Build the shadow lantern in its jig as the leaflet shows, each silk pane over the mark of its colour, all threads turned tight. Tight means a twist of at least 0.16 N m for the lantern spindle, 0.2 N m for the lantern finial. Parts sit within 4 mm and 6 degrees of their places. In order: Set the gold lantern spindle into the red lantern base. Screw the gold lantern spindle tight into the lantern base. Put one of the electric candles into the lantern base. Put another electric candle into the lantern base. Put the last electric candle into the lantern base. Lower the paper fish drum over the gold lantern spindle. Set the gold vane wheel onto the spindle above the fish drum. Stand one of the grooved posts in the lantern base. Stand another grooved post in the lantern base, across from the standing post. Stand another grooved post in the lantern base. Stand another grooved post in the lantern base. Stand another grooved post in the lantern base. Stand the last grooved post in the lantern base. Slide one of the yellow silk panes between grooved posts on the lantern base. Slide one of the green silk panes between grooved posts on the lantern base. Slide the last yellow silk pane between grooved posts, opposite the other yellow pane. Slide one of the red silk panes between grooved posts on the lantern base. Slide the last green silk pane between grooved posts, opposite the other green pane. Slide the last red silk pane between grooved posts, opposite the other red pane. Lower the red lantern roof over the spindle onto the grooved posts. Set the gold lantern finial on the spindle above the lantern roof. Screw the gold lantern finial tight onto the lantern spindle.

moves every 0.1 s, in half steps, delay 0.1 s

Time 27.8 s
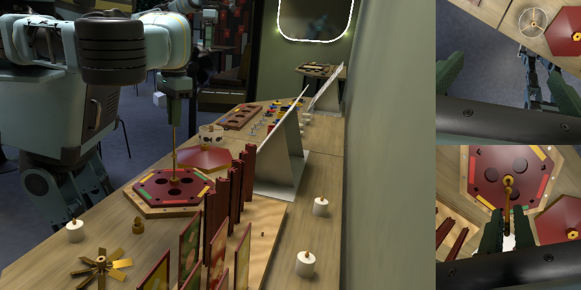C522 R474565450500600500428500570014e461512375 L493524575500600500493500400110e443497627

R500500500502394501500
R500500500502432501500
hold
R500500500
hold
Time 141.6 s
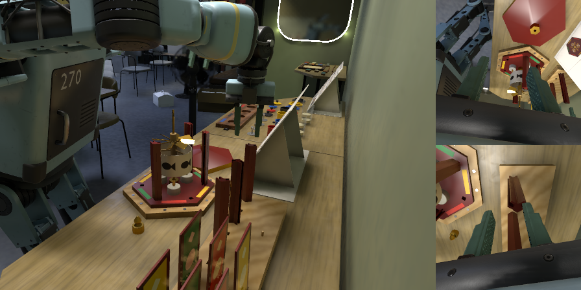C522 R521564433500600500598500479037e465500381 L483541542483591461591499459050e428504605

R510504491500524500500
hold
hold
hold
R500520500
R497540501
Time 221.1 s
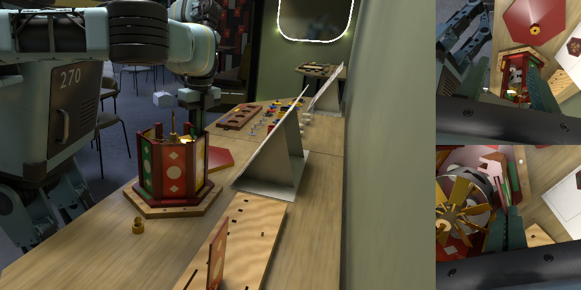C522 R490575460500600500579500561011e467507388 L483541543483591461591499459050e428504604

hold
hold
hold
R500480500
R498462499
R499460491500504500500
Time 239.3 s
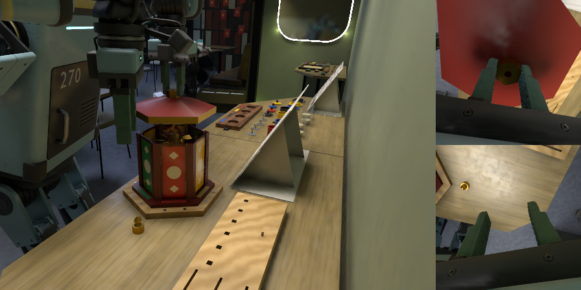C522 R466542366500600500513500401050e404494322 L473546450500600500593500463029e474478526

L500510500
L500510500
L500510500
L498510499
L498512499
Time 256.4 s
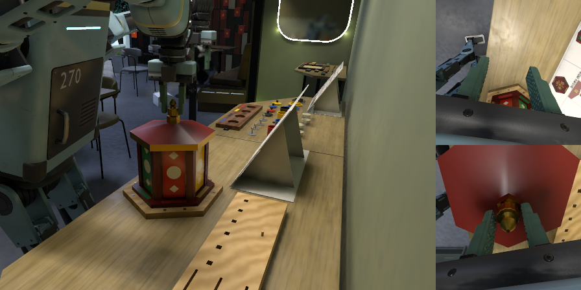C522 R473556450500600500600500506034e459482377 L484541545500600500593500463050e432497601

R500502500501386503500
R500500500502386501500e505520491
R500500500500388500500
R500500500500388500500
R500500500500386500500e504520495
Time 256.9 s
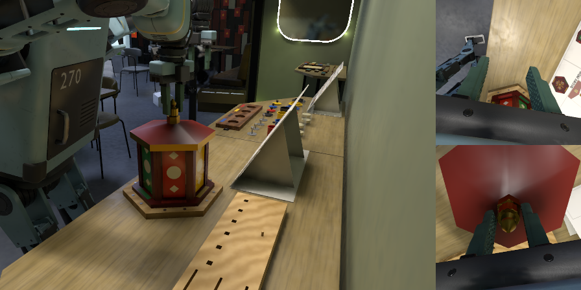C522 R473556450500600500553500585034e461487376 L484542545500600500593500463050e432497601

R500500500500388500500
R499500502499386502500e504516500
R499502502499386502500
R499500502502386501500e503516497
R500498500502394501500
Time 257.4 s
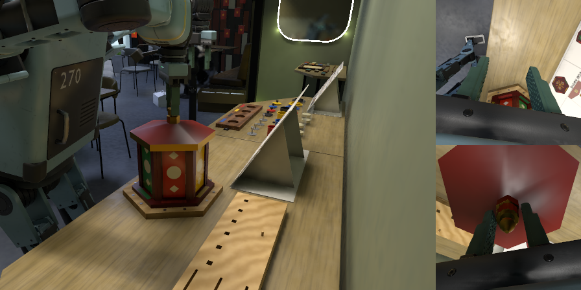C522 R473556450500600500453500588034e462492375 L484542545500600500593500463050e432497601

R501500498500434500500
hold
hold
R500500500500500500500
hold
R500500500500508500466
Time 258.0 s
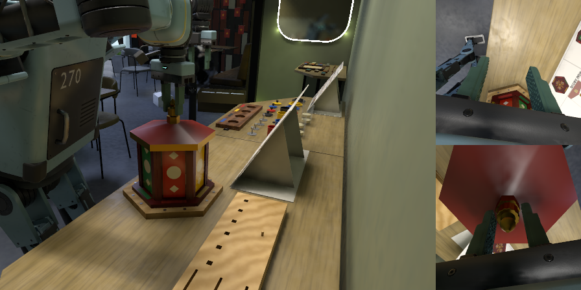C522 R473556450500600500422500563034e462495374 L484542545500600500593500463050e432497601

R500500500500546500500e499488504
R500500500500588500500
R500500500500610500500
R500500500498614499500e496480505
R500500500498612499500
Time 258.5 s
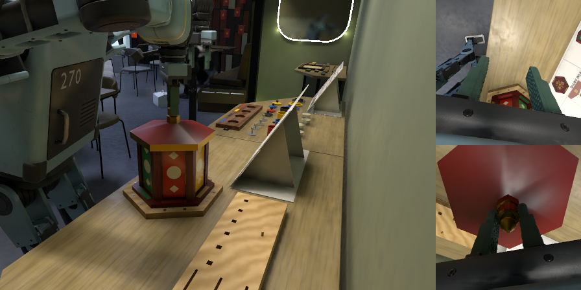C522 R473556450500600500486500599026e462491375 L484542545500600500593500463050e432497601

R500500500499614497500e495478507
R500500500499614497500
R500500500498614499500e495476507
R500500500500612500500
R500500500498612499500e493474508
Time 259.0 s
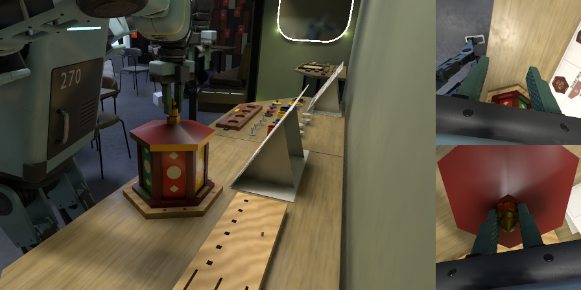C522 R473556450500600500579500562026e460486376 L484542545500600501593500463050e432498601

R500500500498614499500
R500500500500614500500e493474508
R500500500500614500500
R500500500498612499500e492474510
R501500498499612497500
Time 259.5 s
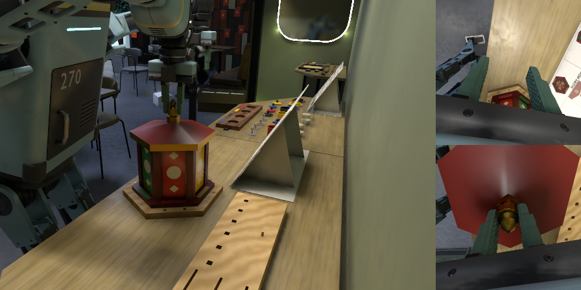C522 R473556450499600500593501462025e458479378 L484542545500600500593500463050e432498601

R501500498499614497500e488470508
R501500498501612498500e488468515
R503500499499612497500
R503500499499614497500e487468519
R501500498499614497500
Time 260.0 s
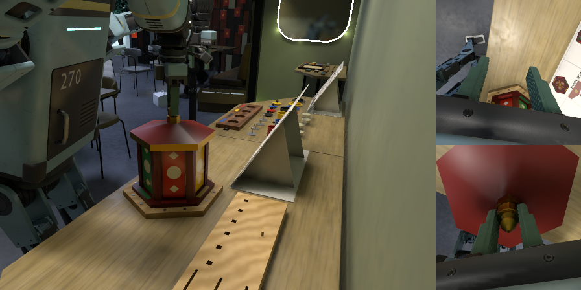C522 R473556450499600500524501403025e456473381 L484542545500600500593500463050e432498601

R501500496499614497500e482462525
R501498496498614499500
R503498497498614499500
R503498497498612499500e482460532
R501498496498614499500
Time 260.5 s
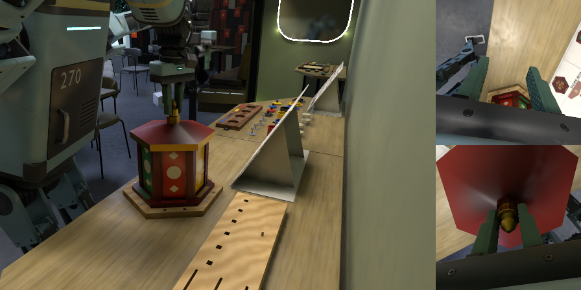C522 R473557450499600501427500431025e452464386 L484542545500600500593500463050e432497601

R501498498499604497500
R501498498496566499500
R503498499498524499500
hold
hold
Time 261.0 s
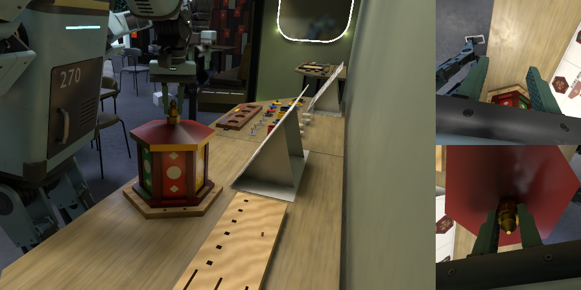C522 R473557450500600501401500485024e448458392 L484542545500600500593500463050e432497601

R500500500500500500500
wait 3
R501500498498450499510
R501498498498402499500e519530471
R500498500499384502500
R499500502499384502500e519534471
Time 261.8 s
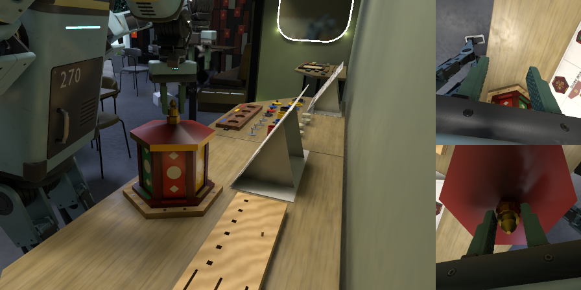C522 R473556450500600500418500443034e451463387 L484542545500600500593500463050e432497601

R499502502499384502500
R499500502499382502500e518536479
R500502500501384503500
R500500500501384503500e513532481
R500500500499384502500
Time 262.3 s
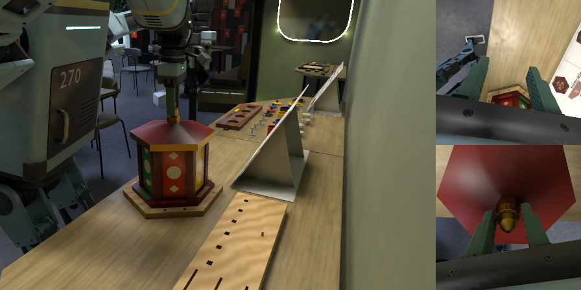C522 R473557450499600500511500401034e456473381 L484542545500600500593500463050e432497601

R499500502500384500500e511526489
R499504502499384502500
R500500500499384502500e510526491
R500498500502384501500
R500500500502384501500e506524489
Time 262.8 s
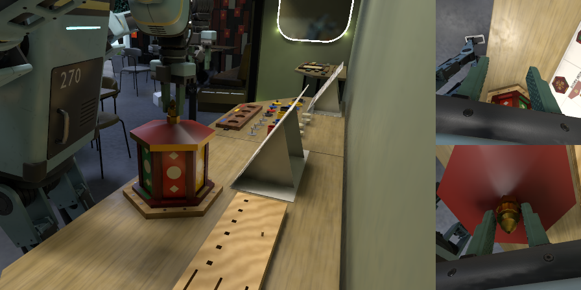C522 R473557450500600499588500453034e458479379 L484542545500600500593500463050e432497601

R500502500499384502500
R500500500499384502500
R500500500499384502500e507522494
R500500500500384500500
R499500502500384500500e505518493
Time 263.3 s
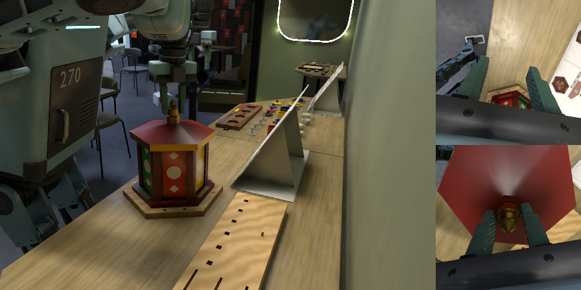C522 R473556450500600499576501565034e461487376 L484542545500600500593500463050e432497601

R499500502501384503500
R499500502499384502500e504516495
R500500500500382500500
R500500500500382500500e503516497
R500502500501384503500
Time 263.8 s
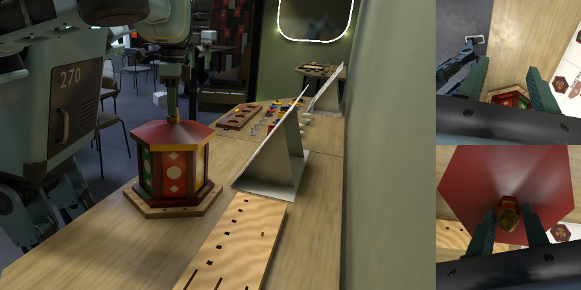C522 R473556450500600500478500598034e462492375 L484542545500600500593500463050e432497601

R500500500501386503500e503516497
R500500500500392500500
R500500500500432500500
R500500500500474500500
R500500500
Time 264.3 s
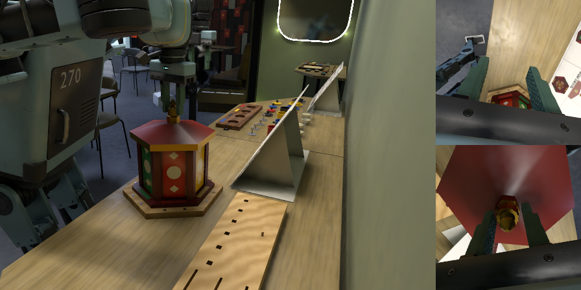C522 R473556450500600500414500550034e462495374 L484542545500600500593500463050e432497601

hold
R500500500500508500466
R500500500500548500500e497490501
R500500500500592500500
R500500500500612500500e497480503
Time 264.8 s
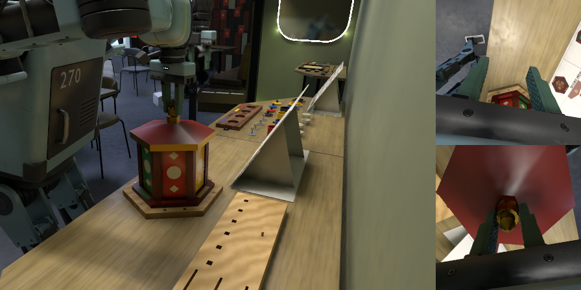C522 R473557450500600500427500568025e462494374 L484542545500600500593500463050e432497601

R500500500500616500500
R500500500499616497500
R500500500499616497500e496480505
R500500500499618497500
R500500500499618497500e495474509
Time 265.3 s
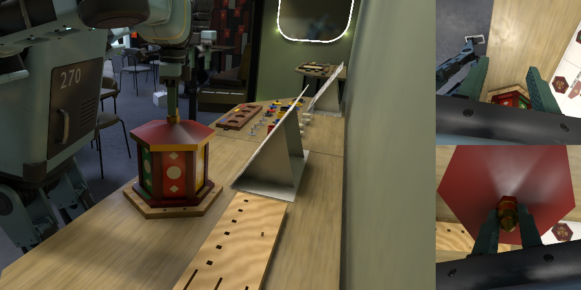C522 R473557450500600500525500597024e461489375 L484542545500600500593500463050e432497601

R500500500499616497500
R500500500498616499500e495476509
R500500500498616499500
R500500500498616499500e493474512
R500500500496616499500
